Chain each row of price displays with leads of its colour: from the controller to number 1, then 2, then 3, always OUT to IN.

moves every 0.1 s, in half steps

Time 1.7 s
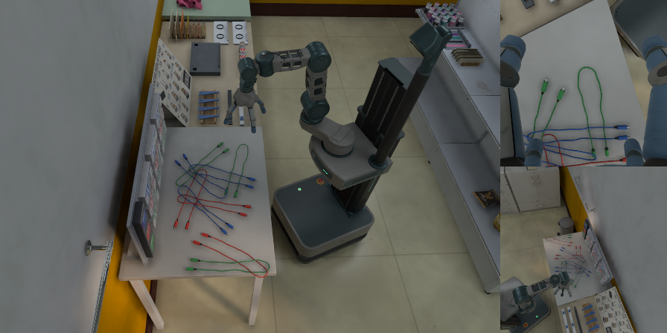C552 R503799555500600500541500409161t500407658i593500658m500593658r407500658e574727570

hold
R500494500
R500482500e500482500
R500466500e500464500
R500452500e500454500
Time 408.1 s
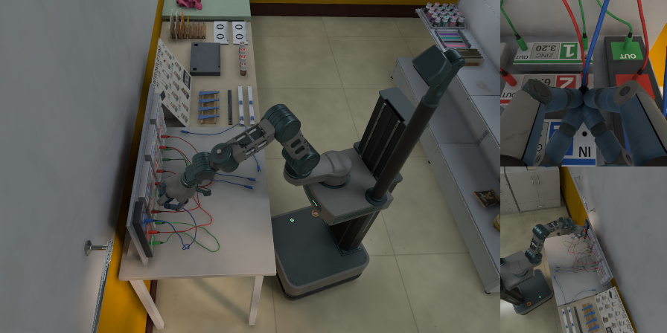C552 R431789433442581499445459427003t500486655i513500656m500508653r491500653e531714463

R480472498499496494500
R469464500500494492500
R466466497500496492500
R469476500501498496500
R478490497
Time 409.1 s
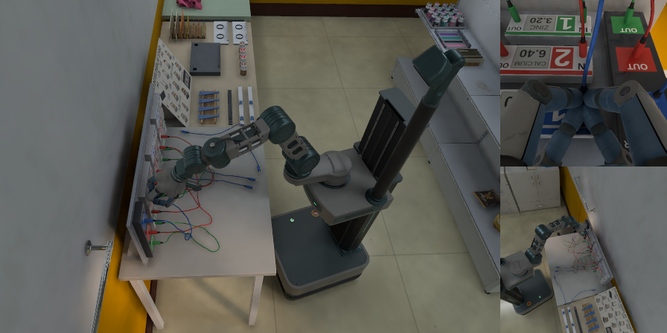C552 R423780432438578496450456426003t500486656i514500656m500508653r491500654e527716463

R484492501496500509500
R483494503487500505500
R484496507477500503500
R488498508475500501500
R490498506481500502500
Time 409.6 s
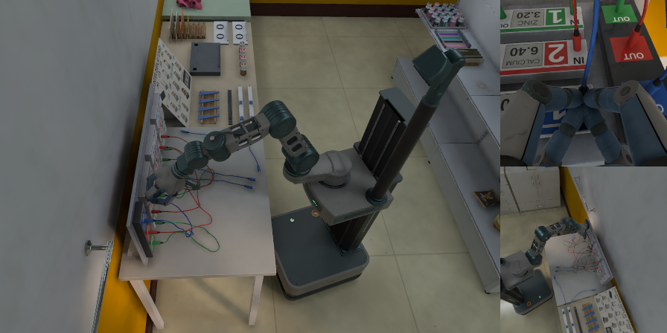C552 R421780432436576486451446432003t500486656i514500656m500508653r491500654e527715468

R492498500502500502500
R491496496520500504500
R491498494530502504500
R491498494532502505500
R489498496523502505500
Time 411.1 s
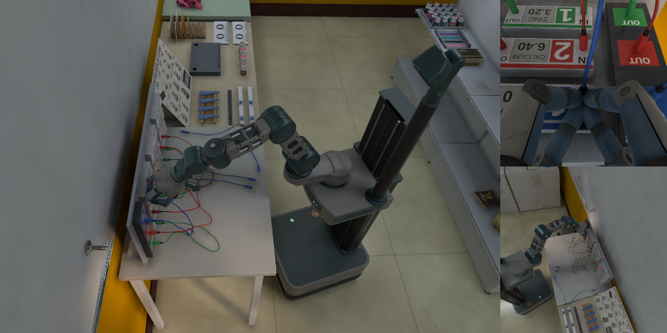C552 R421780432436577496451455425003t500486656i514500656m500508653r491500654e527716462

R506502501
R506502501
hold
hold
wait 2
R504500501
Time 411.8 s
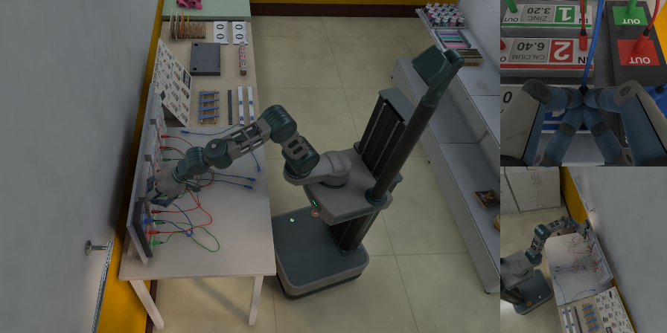C552 R421780432434575496452454426003t500486656i514500656m500508653r491500654e528716463

R502500500t500526483i461500468
Rt500518489i471500479m500478483r523500483
R500500500t500502497i493500494m500499497r502500497
Rt500490501i510500500m500516503r486500503
Rt500488502i513500502m500517504r484500504
R502500500t500487503i514500503
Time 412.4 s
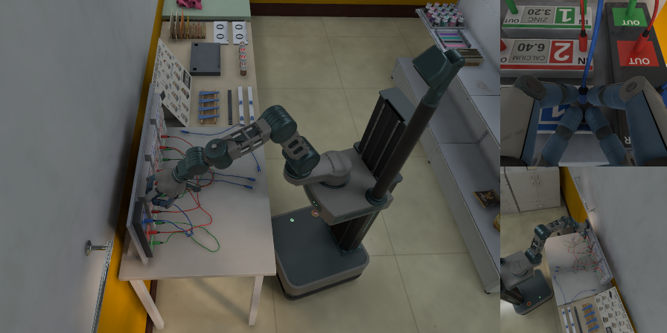C552 R422780432435576496451454426022t500477657i521500656m500517655r483500655e528716463

R502498500i512500503m500512504r487500504
R506492501t500499501i503500501m500510504r488500504
R514486503t500502500i499500500m500510504r488500504
R528478504m500509503r489500503
R540476504500504500500m500504501
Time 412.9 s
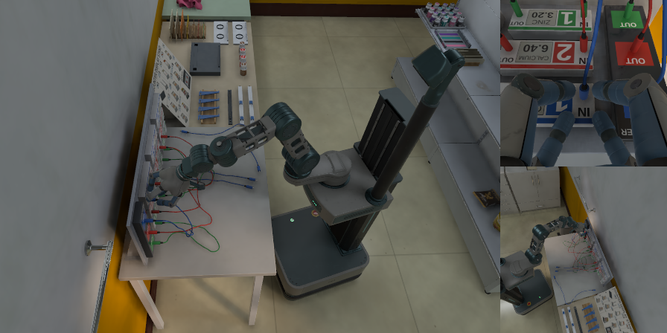C552 R426777432435576496451454426036t500474658i526500658m500529659r470500659e531714464

R554480507500514498500m500498499r502500500
R561492513501528496500r505500499
R565508520501544496500m500496499
R566520528499558496500
R566528535499566494500r502500499
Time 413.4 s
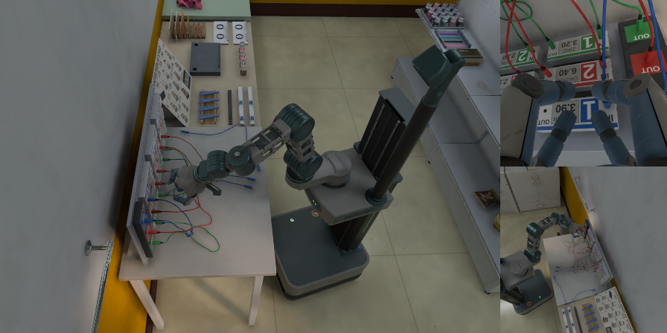C552 R442777438439577517428455448033t500474658i526500658m500526658r473500658e541711460

R566534537499572494500
R566536537499574494500
R567536539497574493500
R567536541497576493500
R565536541497576495500
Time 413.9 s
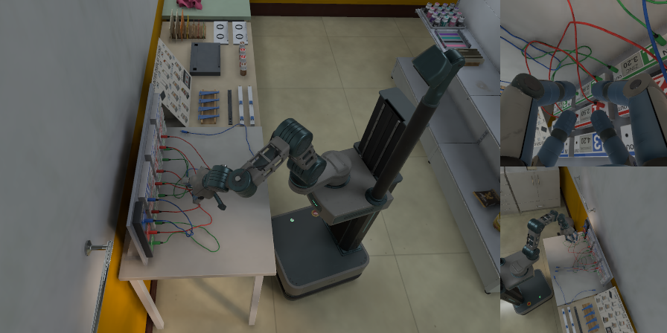C552 R460786449465581547409459504032t500474658i526500658m500526658r474500657e538714447

R563536538497574497500
R565536541495574497500
R564536544495574497500
R560538544495574497500e467514509
R556536543494574499500e469510520
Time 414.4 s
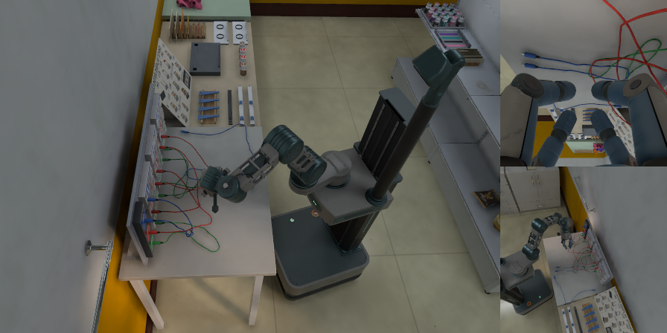C552 R476795459497584554427461556032t500474658i526500658m500525658r474500657e532719444

R550536543494574501500
R544534542494572501500
R540534541494572501500
R537534545493572503500
R537534545495572505500
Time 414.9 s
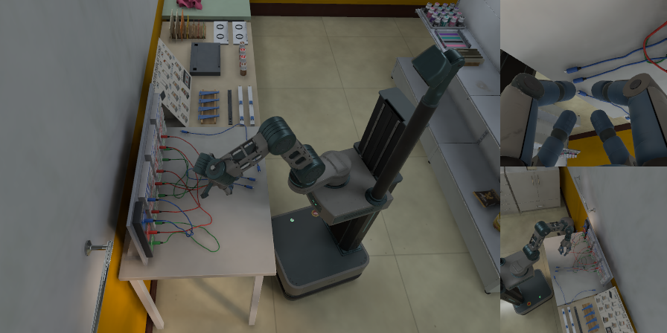C552 R489805471531587538484465592032t500474658i526500658m500525658r474500657e527718453

R538534543495572505500
R538534541495572505500
R538532543496572507500
R538532543498572508500
R540534543498572508500
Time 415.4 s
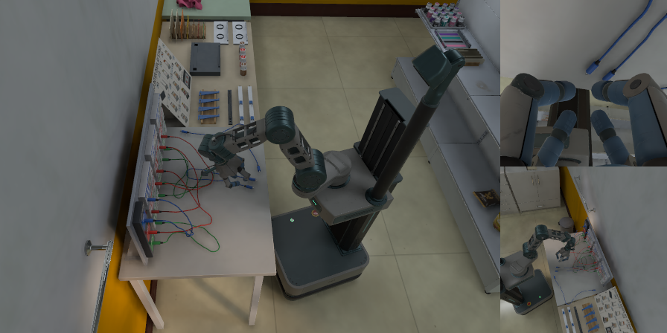C552 R499814481543590511545468584032t500474658i526500658m500525658r474500657e529717463

R540534543498572508500
R534530540498564508500
R529524535501554506500
R521518525501540504500
R513512515502526502500
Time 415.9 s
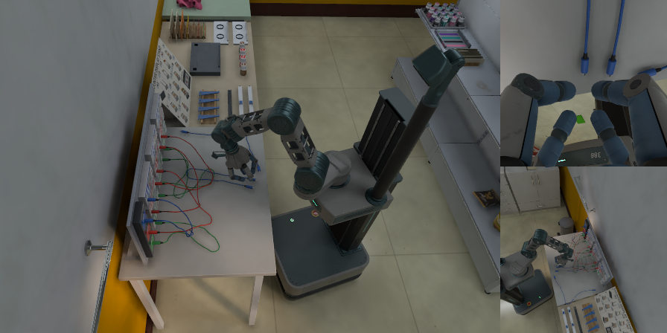C552 R507821489538592491580472553032t500474658i526500658m500525658r474500657e533717472

R507506508500514500500
hold
hold
R500498500
hold
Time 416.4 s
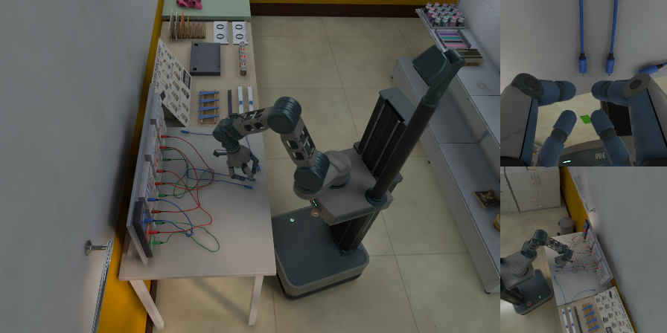C552 R507822490538592489582472549032t500474658i526500658m500525658r474500657e534717474

R502508500498498498500
R502524498496498489500
R502544498494498478500
R504562499492496470500
R506564499492496472500
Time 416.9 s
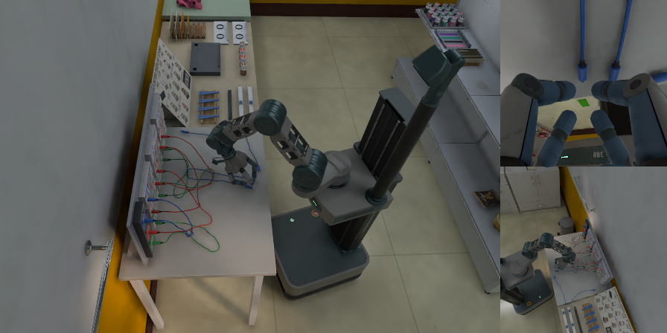C552 R509832489553584486575461553032t500474658i526500658m500525658r474500657e523724478

R504552499494498482500
R502536500497500493500
R500526500
R500518500
R500508500
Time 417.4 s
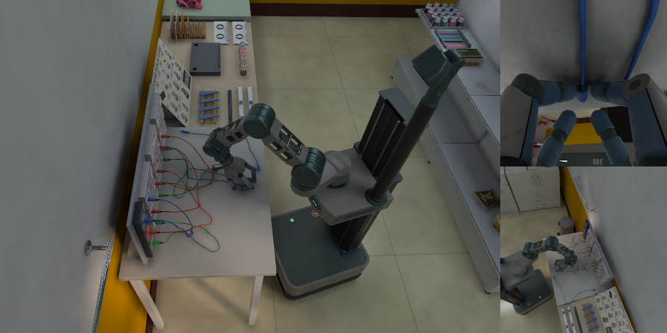C552 R509839489558580485573458554031t500476657i524500657m500525658r474500657e514732481

R500504500
Rt500505501i495500501m500493500r506500500
Rt500511501i490500501m500488500r512500500
Rt500505498i494500497m500491496r508500497
Rt500515491i476500486m500475485r525500486
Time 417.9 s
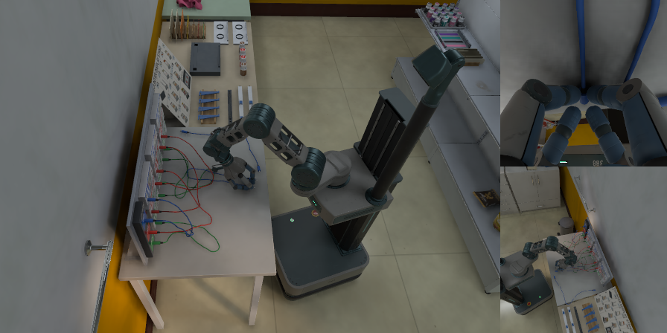C552 R509839489558580485573458554015t500482657i519500657m500516656r484500656e514732481

Rt500524483i463500472m500465473r535500474
R500500500t500521487i467500478m500472481r528500481
Rt500514493i477500487m500485491r515500491
Rt500509496i483500491m500491495r510500495
Rm500490495
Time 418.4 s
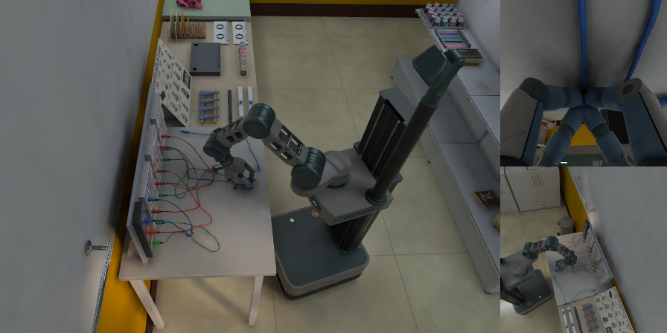C552 R509840489558580485573458554006t500484655i516500656m500509652r490500653e514732481

hold
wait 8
R500496500
R498488500500496500500
R492474498500488500500
R486460497500480500500
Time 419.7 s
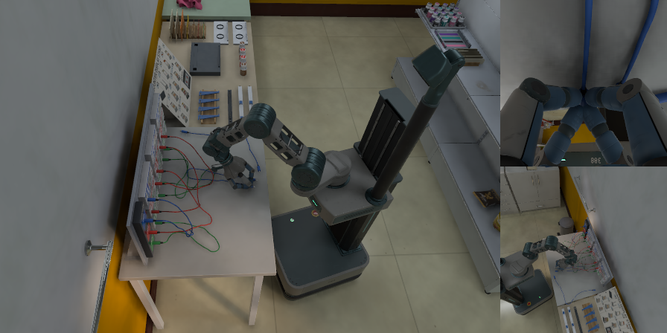C552 R508837489558580487571458557006t500484655i516500656m500509653r490500653e515730480

R478444495500466498500
R475432495500452498500t500512494i480500489m500487492r513500492
R471430492500440500500t500515492i476500485m500483489r518500489
R470436489500434500500t500518490i472500481m500479485r521500485
R472444488500432498500t500520488i468500478m500476482r525500482
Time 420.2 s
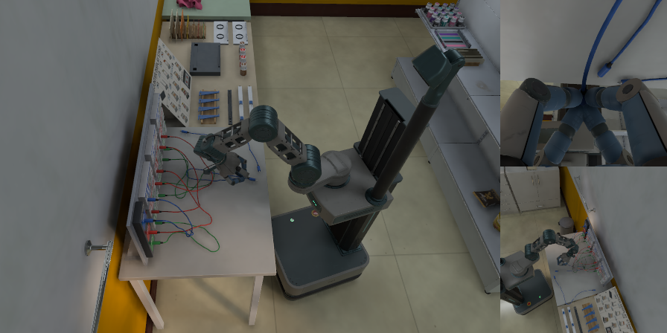C552 R502822489558581509545458579005t500485655i516500656m500508653r490500653e517723469

R474454488500432498500t500523486i465500474m500472478r528500478
R474460488502432498500t500524484i463500470m500469474r531500474
R476464489502432498500
R476466489502432498500m500470475
R476466489500432500500
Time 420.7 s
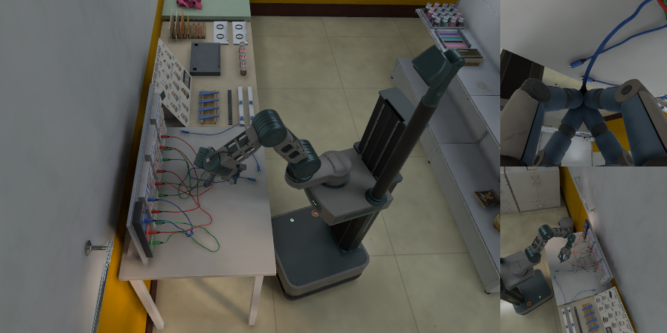C552 R494810486540580544486458589003t500486655i513500655m500507652r491500653e522719461

R476468489500432500500
R476468489502432498500
R474470488502434498500
R468472487500434500500
R464474486500434500500
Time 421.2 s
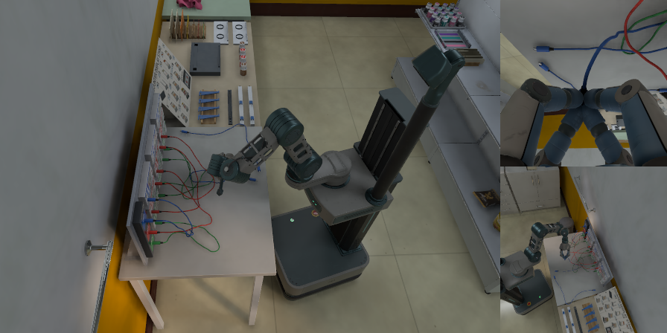C552 R486802483507580559437457565003t500486655i513500655m500507652r491500653e534714458

R460478485500432500500
R459480483500432500500
R456482484498434500500
R454482484498434500500
R454482486498434500500
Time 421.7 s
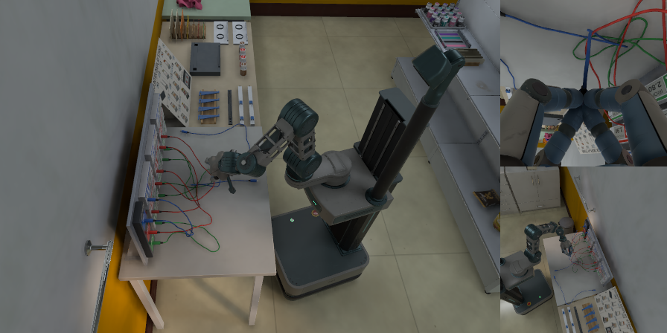C552 R474796479472580553411458517003t500486655i513500655m500507652r491500653e545709465

R454480486498434500500
R452480486498434500500
R443484482500438500500
R435486480500442502500
R425486478498446500500
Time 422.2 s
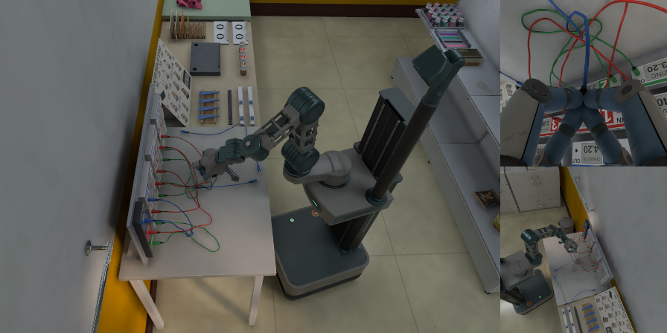C552 R459792474448580530416458466003t500486655i513500655m500507652r491500653e550708477

R417486478498448500500
R411488477498450500500
R411490475498452502500
R421490479500456502500
R432490483500462502500
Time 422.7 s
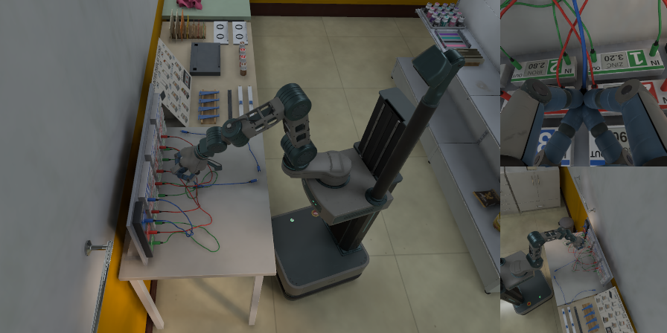C552 R437789466441581505438459433003t500486655i513500655m500507652r491500653e539709482

R450494487498472500500
R467496493498482500500
R484498497
hold
hold
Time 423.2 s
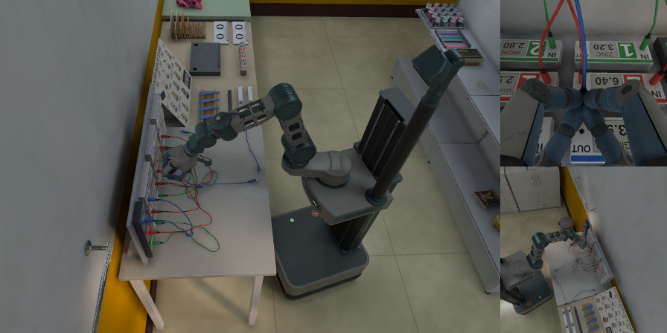C552 R430788464441581496448458425003t500486655i513500655m500507652r491500653e534711484

hold
hold
hold
hold
R500502500
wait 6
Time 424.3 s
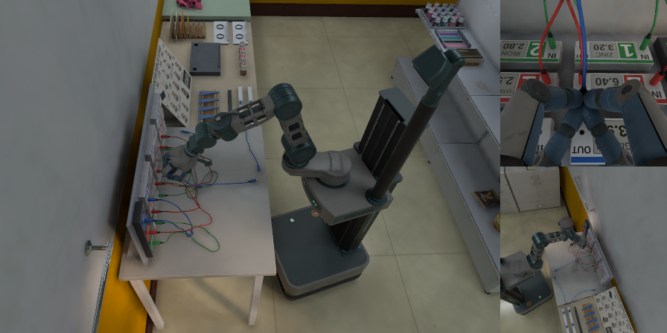C552 R430788464441581496448458425003t500486655i513500655m500507652r491500653e534711484

R488484499501498496500
R476468497500498492500
R468464497500498490500
R466470497502496492500
R472482498501498496500
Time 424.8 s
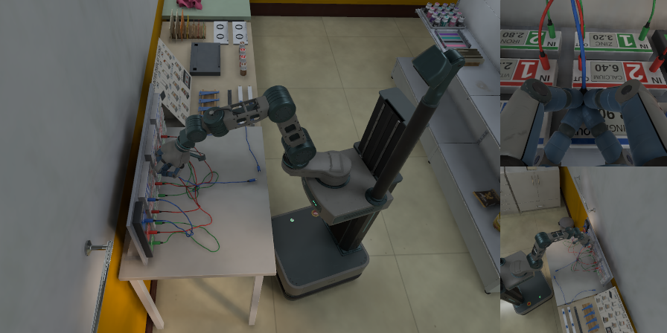C552 R424782464446584495447462424003t500486655i513500655m500507652r491500653e528713483

R480494498500500502500
R490496498499500512500
R496494499498500520500
R492492498497500522500
R488492499496500518500
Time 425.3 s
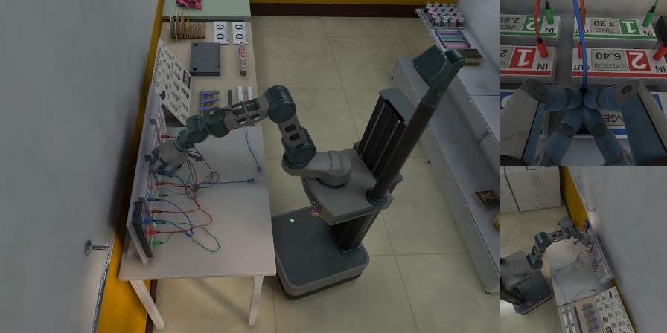C552 R421780463438579494451456425003t500485655i513500655m500507652r491500653e529713483

R484494501491500512500
R481494502486500507500
R483494504477500503500
R487496503473500502500
R490496500487498503500
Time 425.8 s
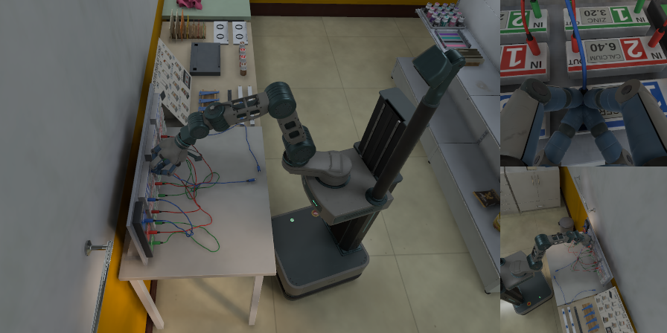C552 R420780464436575484452445432003t500485655i513500655m500507652r491500653e530713488

R491496496507498504500
R490496492525500505500
R490496490534500505500
R488496489529500506500
R488496491519500506500
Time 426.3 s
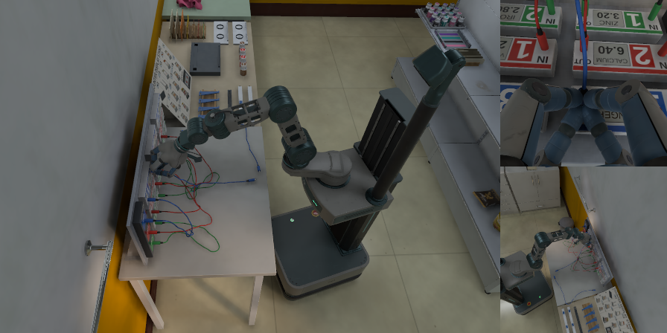C552 R420780463436577496453457423003t500485655i513500655m500507652r491500653e529713482

R486496497501500504500
R486496499487500503500
R485496501485500503500
R486496499491500504500
hold
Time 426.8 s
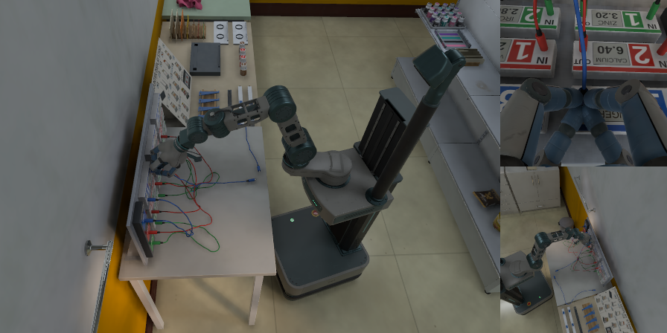C552 R420780464436577494452455424003t500485655i513500655m500507652r491500653e529713483

hold
R493496496
R499496496
R503496497
R509498496
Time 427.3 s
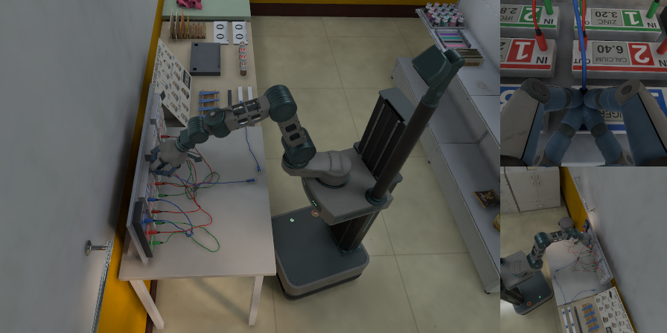C552 R420780464435576494453454425003t500485655i513500655m500507652r491500653e530712484

hold
hold
R507496497
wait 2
R507496497
hold
R509496498
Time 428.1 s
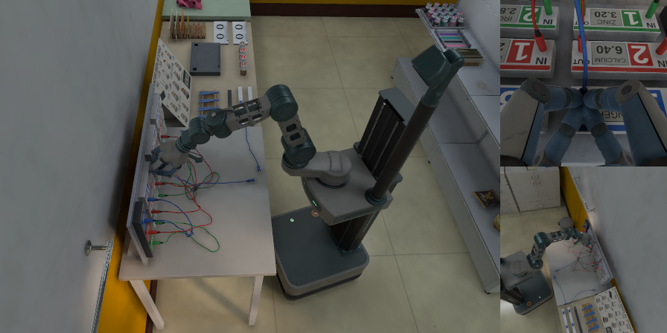C552 R420780463435575494453454425003t500485655i513500655m500507652r491500653e531712484

hold
hold
hold
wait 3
R511496498
R515496497
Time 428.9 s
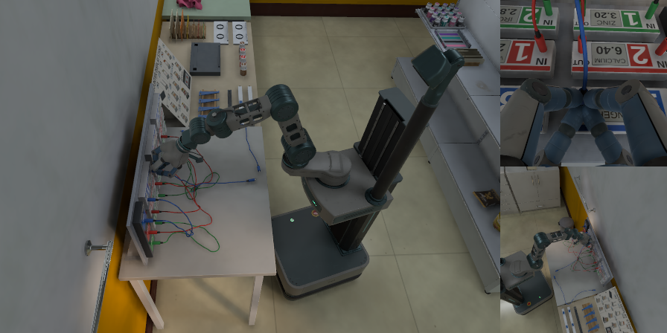C552 R421780463435575494453454425003t500485655i513500655m500507652r491500653e531712484

R519496498
R517496497
hold
hold
Rt500522486i466500474m500473478r528500478
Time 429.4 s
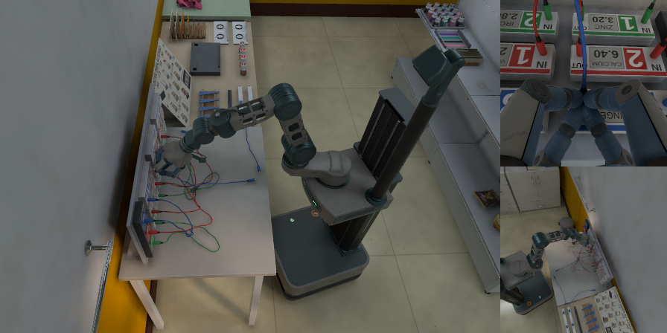C552 R424780463435575494454454425003t500486655i513500655m500507652r491500653e534711484

Rt500517490i473500481m500479485r522500484
Rt500512494i480500488m500486491r515500491
Rt500509495i484500491m500490494r511500493
R498502502500500490500
R493506505503500478500
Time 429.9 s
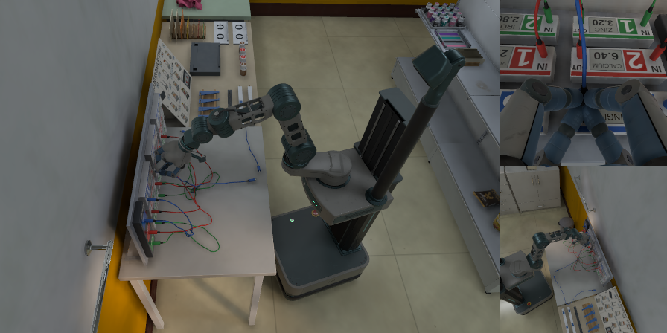C552 R424780463438578494452456424004t500485655i514500655m500508653r490500653e533711484

R487506505502500480500
R485504503500500490500
R489498502499500504500
R494494501499500514500
R492494500498500518500t500512493i480500487m500486490r515500490
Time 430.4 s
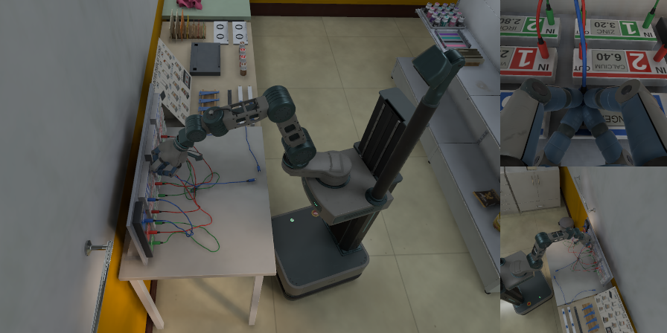C552 R421780464440579494451457424004t500485655i514500655m500508653r490500653e529713483

R488494499499500516500t500515491i475500484m500481487r520500487
R485494501494502511500t500518489i471500480m500477483r524500483
R483494503486502507500t500521487i468500476m500474480r527500479
R484496507477500503500t500524484i465500472m500471476r530500475
R486498509473500502500t500525483i463500470m500470474r531500474
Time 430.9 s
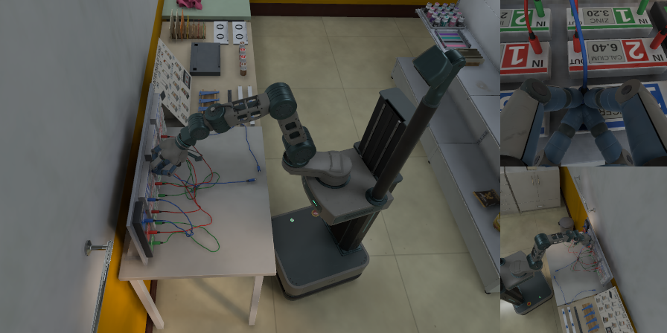C552 R420780464436575486453447430003t500485655i514500655m500507652r491500653e530712487

R489498506485500503500
R492498500507500504500
R491498496524500503500
R491498494532500503500
R491498494530502504500
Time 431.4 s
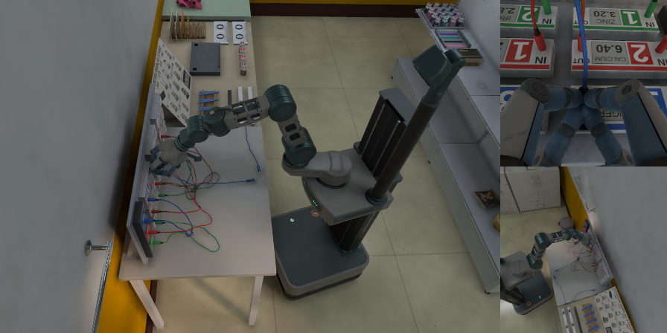C552 R420780464436576492453453425003t500485655i514500655m500507652r491500653e529713484

R491498496522502505500
R490498500505500503500
R487498503489500502500
R487498503487502503500
R487498503491502504500
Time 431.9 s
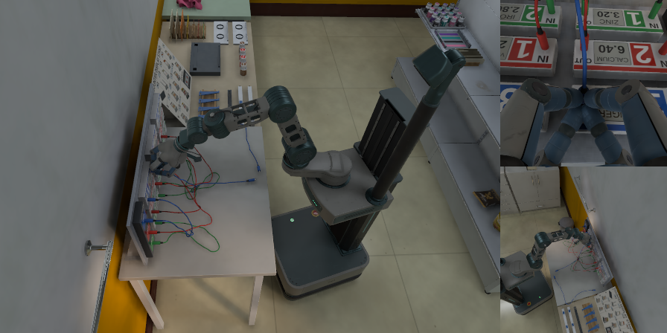C552 R420780464436576495453456424003t500485655i514500655m500507652r491500653e529713482

R487498501
hold
hold
R494498501499500504500
R498498500
R504500501
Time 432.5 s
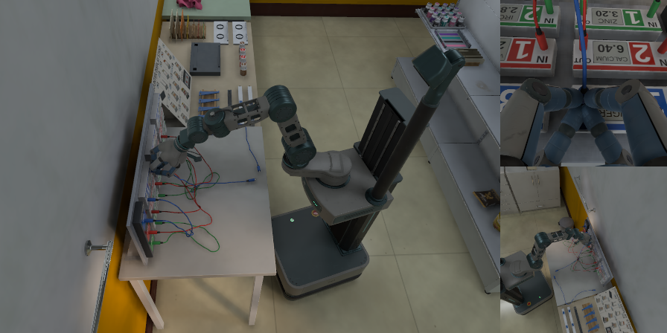C552 R420780464436576494453455424003t500485655i514500655m500507652r491500653e530713483

R508500502
Rt500523485i465500473m500473478r529500477
Ri465500472m500472477r529500476
Rt500524483i463500470m500471475r531500474
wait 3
R504500501t500524484i464500471m500471476r531500475
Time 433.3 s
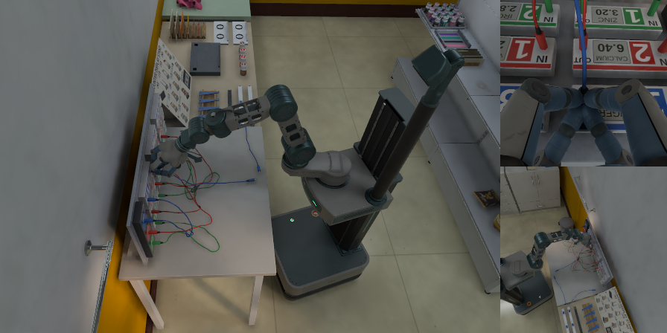C552 R420780464434575494454453425003t500485655i514500655m500507652r491500653e531712484

Rt500517489i473500480m500480485r521500484
R502500500t500502498i493500495m500501499r501500498
Rt500491502i509500502m500516505r486500504
Rt500488503i512500502m500518505r485500504
R504498501t500487503i514500503r487500504
R504496501t500493502i512500502r490500503
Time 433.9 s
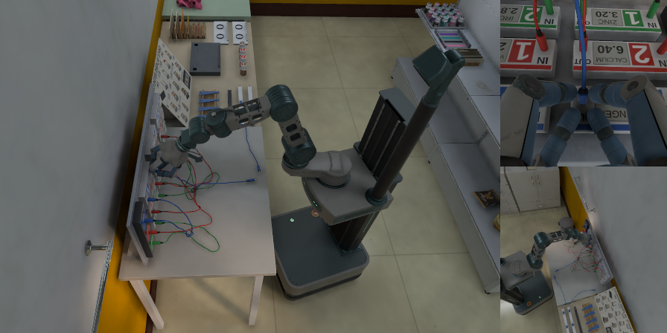C552 R421780464435576494453454425027t500475657i523500657m500520656r481500655e531712484

R506492499t500499500i503500501m500506502r491500503
R514486501t500502500i499500500m500506502r491500503
R528480502e528490514
R542478503500504500500m500501500r498500501
R552482507500514498500m500499500r502500500
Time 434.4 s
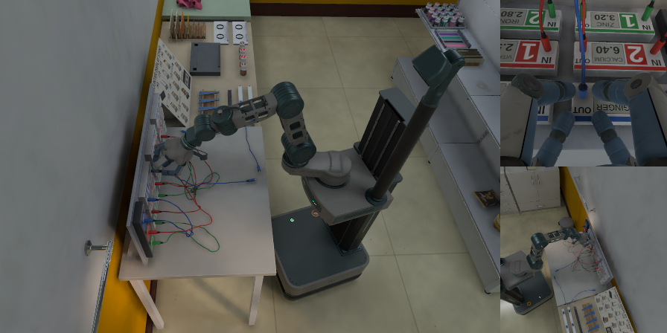C552 R426776465434575495453454425034t500474657i526500657m500527658r471500658e537710486

R556492506501526496500
R557508510499544496500r503500499
R558522516499558494500
R557532520499566494500
R557536522499572494500
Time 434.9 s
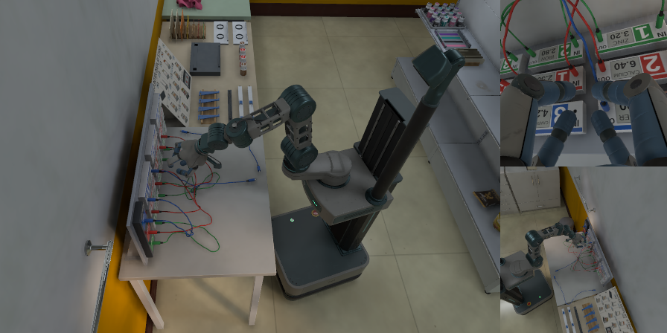C552 R441779469440578519426455450033t500474657i526500657m500526658r474500657e544708478

R557538522497574493500
R557540522497574493500
R556540524497574493500
R554540524495574495500
R554540524495574495500
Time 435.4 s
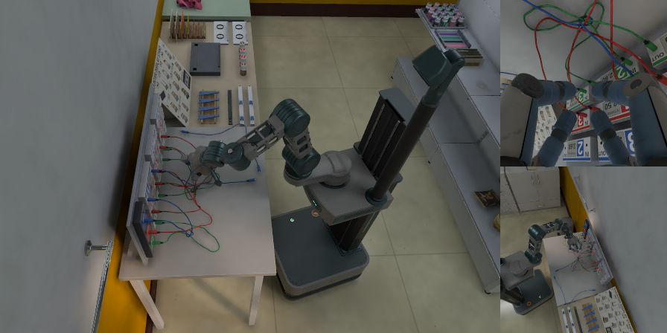C552 R455788475464581545409458502033t500474657i526500657m500526658r474500657e537711465

R554538524495574495500
R554538524495574497500
R556538526494572499500
R555538528494572499500
R555538528492572500500
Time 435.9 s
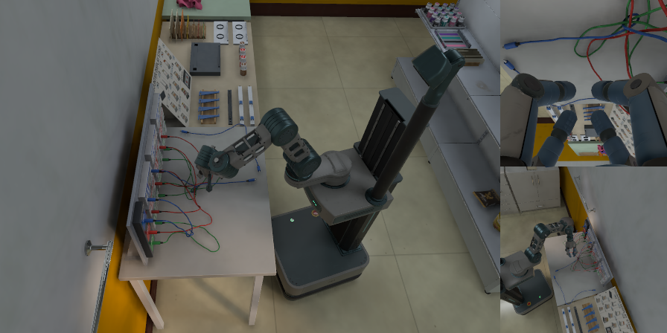C552 R470798482499585553429462559033t500474657i526500657m500526658r474500657e528716460

R553538528492572500500
R555538528493572503500
R555538528493572503500
R557536529493572505500
R557536529495572505500
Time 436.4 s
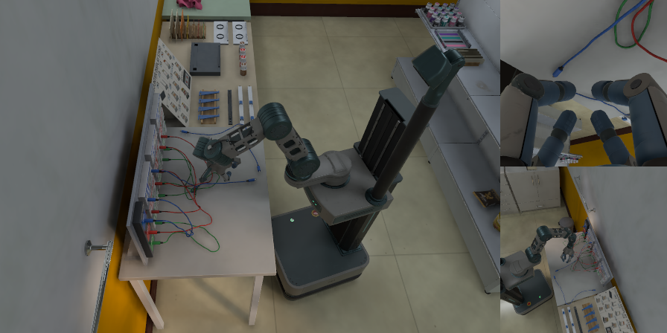C552 R485808488528588538481466592033t500474657i526500657m500526658r474500657e525716467

R557536529495570505500
R556536526494570507500
R555536528496570507500
R552532525496566507500
R544528522499556506500
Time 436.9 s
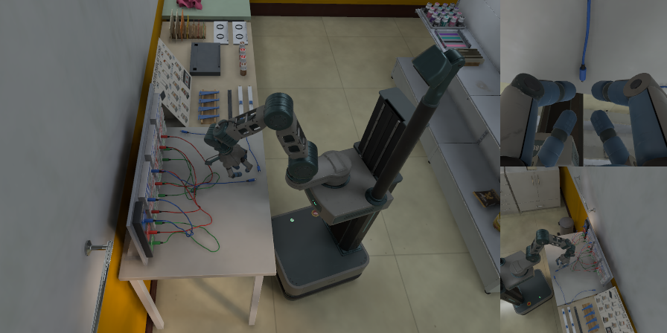C552 R501818495540591512542470586033t500474657i526500657m500526658r474500657e529714476

R531520517499540504500
R520512510500524502500
R509506504500512502500
hold
hold
